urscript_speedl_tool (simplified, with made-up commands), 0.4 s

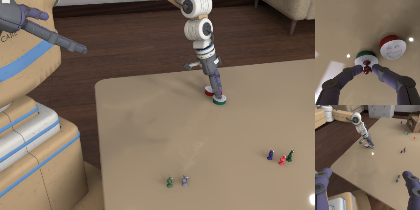R -186 237 586, 59 54 60, 64 14 -75, 126, tips 0 -74 146, 0 74 147. L 212 598 935, 36 93 -8, 21 0 98, 15, tips 0 16 146, 0 -16 147. Camera 633, 0 57 82, 100 0 0

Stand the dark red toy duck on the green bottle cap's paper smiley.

right: speedl(in_tool([0.000, 0.000, 0.000, 0.00, 0.00, 0.00]), a=5)
right: rq_move(0)
right: set_thumb([0.000, 0.000, 0.000])
right: set_index([0.000, 0.000, 0.000])
left: speedl(in_tool([0.001, 0.000, -0.087, 0.00, 0.00, 0.00]), a=5)
left: rq_move(143)
left: set_thumb([0.000, 0.043, 0.000])
left: set_index([0.000, -0.042, 0.000])
